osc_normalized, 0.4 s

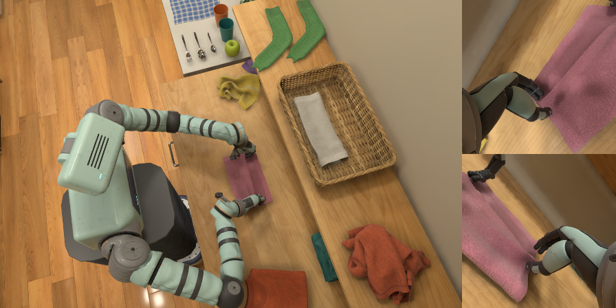R 492 -110 830, 24 4 -97, 96 13 24, 28, tips 13 19 105, 18 60 105, 4 60 105. L 508 100 829, -34 5 -94, -93 13 34, 26, tips 12 -20 104, 18 -59 105, 3 -59 105. Base. Camera 353 -402 2130, 8 37 -93, 96 -28 -4

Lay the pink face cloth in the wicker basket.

[0.016, 0.001, 0.122, -0.016, 0.072, 0.000, 0.05, -0.001, -0.032, 0.000, -0.001, 0.030, 0.000, 0.000, 0.031, 0.001, 0.045, -0.006, 0.116, -0.019, -0.128, -0.014, 0.03, -0.001, 0.038, 0.000, -0.001, -0.041, 0.000, -0.001, -0.032, 0.000, 0.000, 0.000, 0.000]
